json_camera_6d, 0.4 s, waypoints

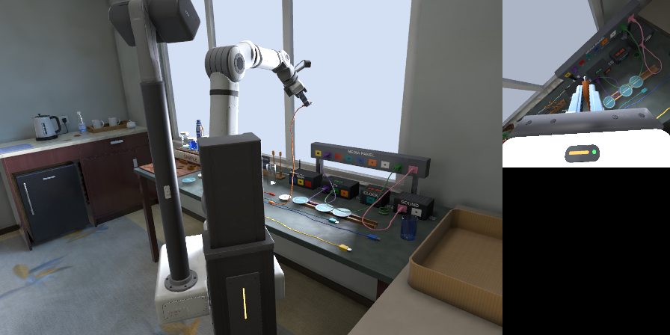R 235 -278 1315, 57 58 57, 23 56 -80, 11. Base. Camera 615, -6 -95 -30
{"arm": {"position": [0.235, -0.278, 1.315], "rotation": [0.787, -0.589, -0.186, 0.230, 0.559, -0.797], "gripper": 0.011}, "base": [0.000, 0.000, 0.000]}

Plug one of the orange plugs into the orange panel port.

{"arm": {"position": [0.358, -0.176, 1.350], "rotation": [0.776, -0.598, 0.197, 0.441, 0.292, -0.849], "gripper": 0.000}, "base": [0.000, 0.000, 0.000]}
